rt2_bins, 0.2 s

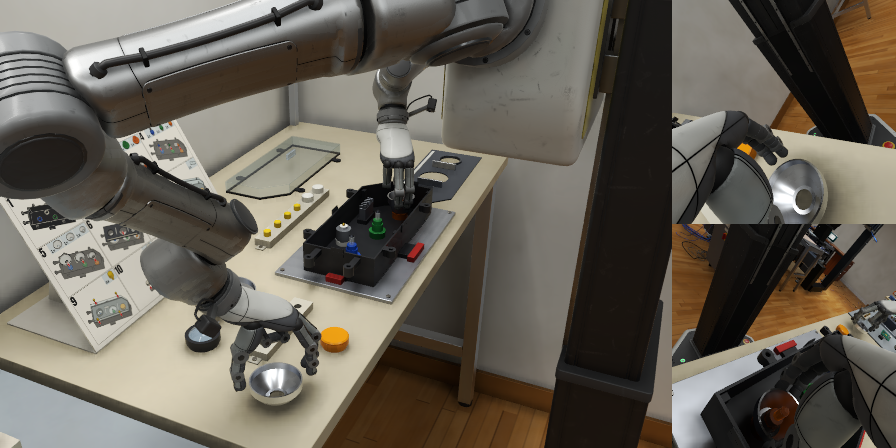R 334 -348 61, 0 0 -100, -44 90 0, 50, tips 13 16 134, 26 82 136, 7 83 135, -11 47 60. L 303 233 43, 0 -1 -100, 62 78 -1, 85, tips 10 -1 134, 25 -102 135, 7 -102 135, -11 -43 71. Base. Camera -113 905 694, 38 -80 -47, -90 -43 -1

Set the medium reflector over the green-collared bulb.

0 128 128 128 128 128 128 129 128 125 128 128 130 128 128 130 128 128 128 128 128 128 123 128 128 128 83 129 126 128 129 133 128 128 133 128 128 128 128 128 128 128
